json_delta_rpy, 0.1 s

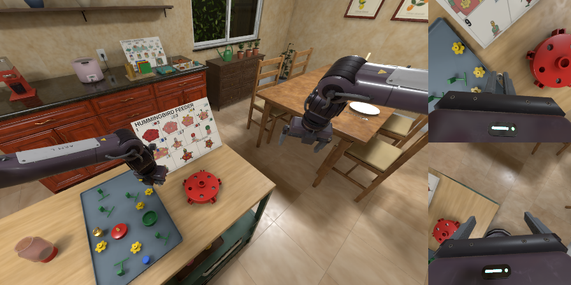R 549 -341 283, 27 -11 -96, -39 -92 0, 110. L 565 201 91, 25 -4 -97, -19 -98 0, 14. Base. Camera 141 -6 678, 75 -5 -66, -7 -100 0

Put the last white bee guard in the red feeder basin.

{"left": {"position": {"x": -1.0, "y": -29.1, "z": 0.1}, "grip": 0.11}}
